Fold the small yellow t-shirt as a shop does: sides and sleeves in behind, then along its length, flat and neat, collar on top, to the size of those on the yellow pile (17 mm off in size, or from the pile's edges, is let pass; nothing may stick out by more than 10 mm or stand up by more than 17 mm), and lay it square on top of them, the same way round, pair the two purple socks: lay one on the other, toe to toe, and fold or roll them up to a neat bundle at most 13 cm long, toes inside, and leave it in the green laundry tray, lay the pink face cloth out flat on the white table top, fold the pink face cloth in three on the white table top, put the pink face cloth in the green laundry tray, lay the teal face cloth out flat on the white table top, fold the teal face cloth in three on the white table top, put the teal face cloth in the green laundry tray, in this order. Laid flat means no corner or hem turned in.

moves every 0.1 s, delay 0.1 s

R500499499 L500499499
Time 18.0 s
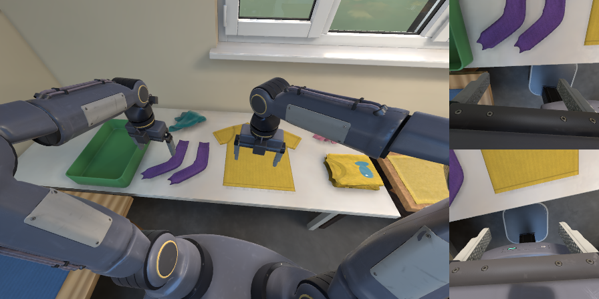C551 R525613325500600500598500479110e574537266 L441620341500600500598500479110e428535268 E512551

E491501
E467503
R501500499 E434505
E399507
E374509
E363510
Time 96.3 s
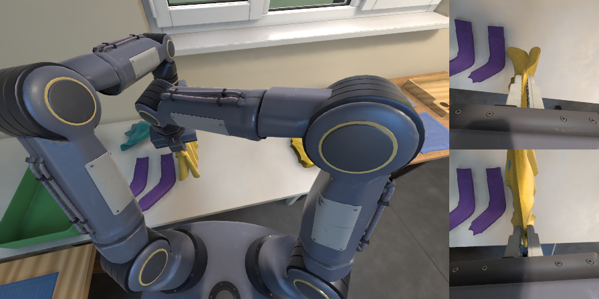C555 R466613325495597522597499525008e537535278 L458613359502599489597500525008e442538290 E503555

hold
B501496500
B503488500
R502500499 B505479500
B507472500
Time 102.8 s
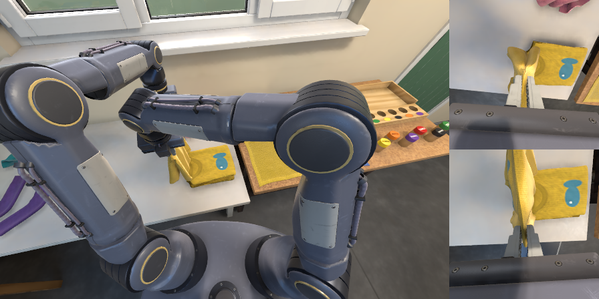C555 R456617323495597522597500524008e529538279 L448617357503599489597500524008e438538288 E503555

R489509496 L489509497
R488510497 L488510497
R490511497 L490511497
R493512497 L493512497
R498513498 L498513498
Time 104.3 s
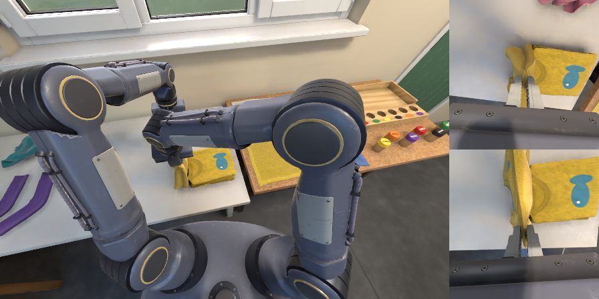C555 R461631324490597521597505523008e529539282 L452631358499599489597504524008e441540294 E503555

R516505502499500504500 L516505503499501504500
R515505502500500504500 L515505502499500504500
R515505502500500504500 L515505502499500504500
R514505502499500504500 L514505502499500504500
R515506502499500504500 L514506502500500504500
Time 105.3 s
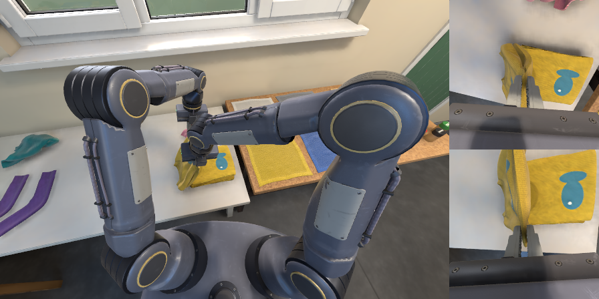C555 R475638327476595518595520523008e544537284 L467638361484598485595519523008e455545302 E503555

R513508502499500504500 L513509502499500504500
R512508501499500504500 L511508502499500504500
R510507501499500504500 L509507501
R507505500499500503500 L507505500500500502500
R505504500 L505503500500500502500
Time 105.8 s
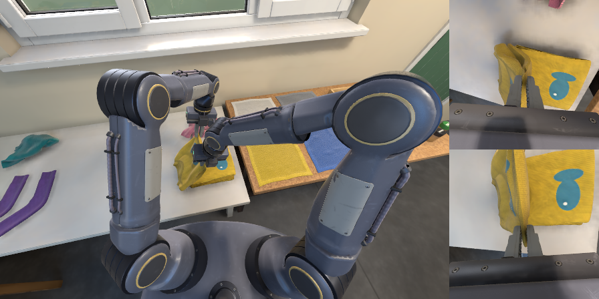C555 R481642328469594516594527523008e550538286 L472642363477596484594526523008e462549307 E503555

L503501500
hold
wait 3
L500500499
L499500499
hold
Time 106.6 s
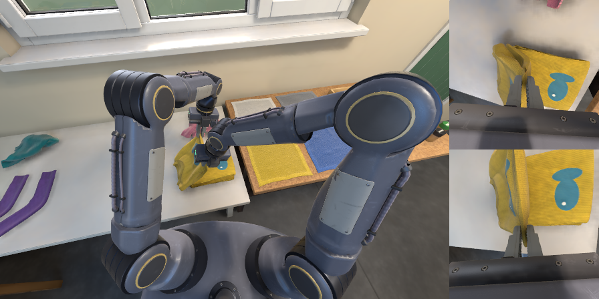C555 R482643328469594516593527523008e552538287 L473643363476596483593528523008e464550308 E503555

hold
hold
R502500499500500501500 L502500499500500501500
R504502500500500502500 L504501500
R506503500500500502500 L506503501500500502500
R507504500499501502500 L508504501499501502500
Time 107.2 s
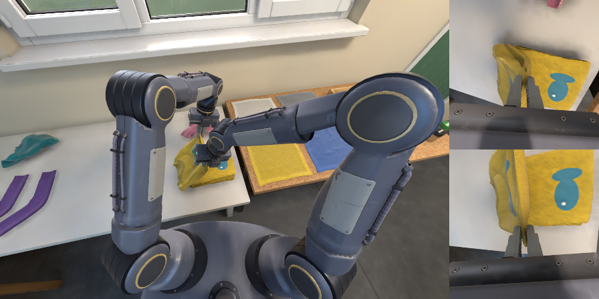C555 R482643329468593516593528523008e553538287 L474644363475595483593528523008e464551308 E503555

R509505501499501503500 L509505501499501503500
R510507501499500504500 L510506501499500503500
R510507501500500504500 L511507501500500503500
R511507501500500503500 L511507501500500503500
R510507501499500503500 L511507502500501504500
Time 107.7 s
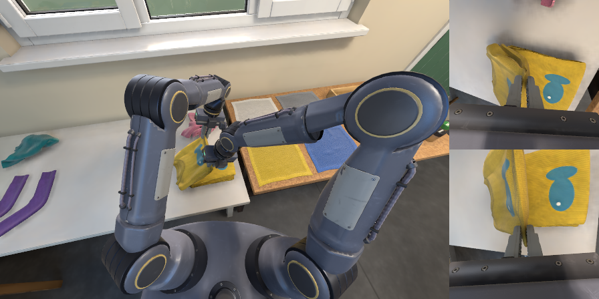C555 R487647330463592515592534522008e557540290 L478647364470594482592533522008e470555310 E503555

R510507501499501503500 L510508502499501504500
R510507501499501503500 L510508502499500503500
R509507501499500504500 L509507501499500503500
R509508501499500503500 L509507501500500503500
R510509501499501503500 L509508501500500503500
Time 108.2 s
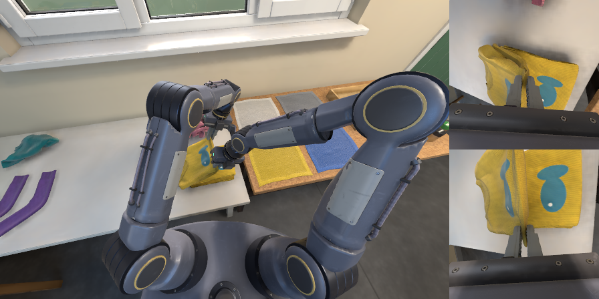C555 R492650331457590513590539521008e564543293 L484651365464591481590539521008e476560313 E503555

R509509501500501503500 L509509501499501503500
R509509501500500504500 L509509501499501503500
R508508501499500503500 L509508501500500503500
R509509501499500503500 L509508502500500503500
R508509501499500503500 L509509502499500504500
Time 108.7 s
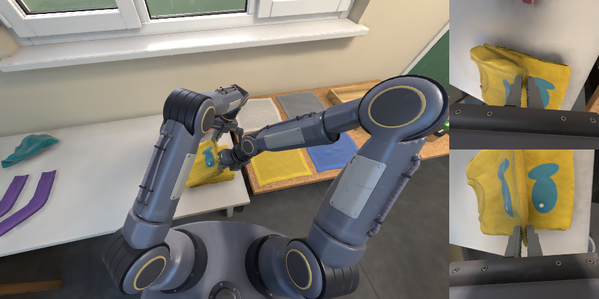C555 R497655332453587513587545520008e571547297 L489656366459589480587544520008e482566316 E503555

R508509501499501503500 L508509501499501503500
R508509501500501503500 L508509501500501503500
R508509501500500503500 L508509501500500503500
R508509501499500503500 L509509501500500503500
R508509502499500503500 L508509501499500502500
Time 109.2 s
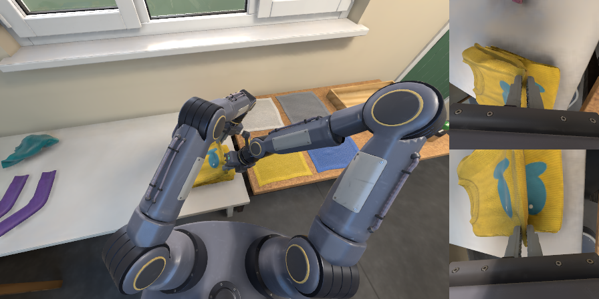C555 R501660333448585512585550519008e578553300 L493661368454586479585550519008e488574318 E503555

R508509502500500502500 L508509502499500502500
R508509501500500502500 L508510502500500502500
R508509501500501502500 L508510501500501502500
R509508501500501502500 L508508501500501502500
R508508501 L508507501
